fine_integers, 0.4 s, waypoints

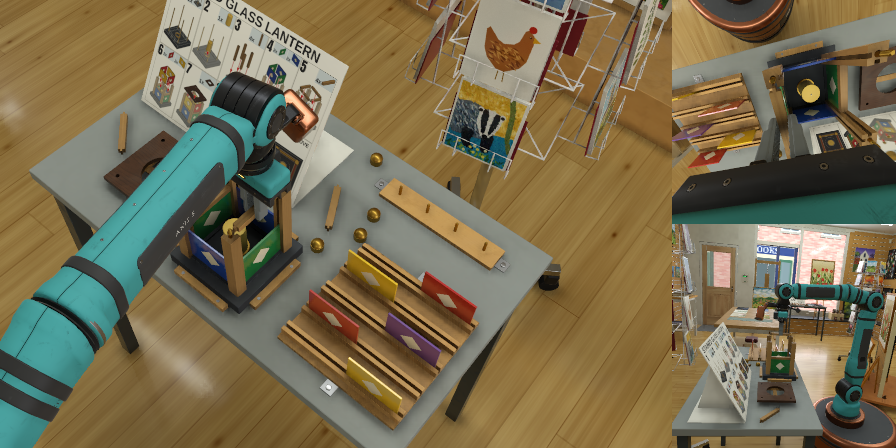R 559 98 204, 0 0 -100, 1 100 0, 13. Camera 78 -397 1172, 46 32 -83, 62 -78 4
55911,9756,20375,229,31415,5,1290

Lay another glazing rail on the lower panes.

55911,9724,19510,276,31415,-6,0
